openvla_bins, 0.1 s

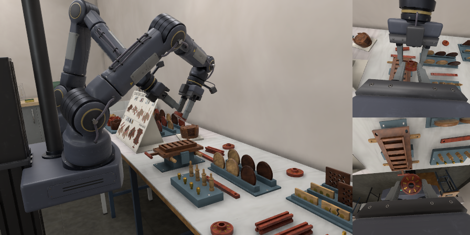R 21 -13 1149, -40 92 -4, 43 15 -89, 57. L -8 -47 1130, 69 58 43, 42 15 -89, 31. Base. Camera 440, -8 -98 -20

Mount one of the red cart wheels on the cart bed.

128 128 128 128 128 128 109 132 132 131 128 128 129 72 128 128 128
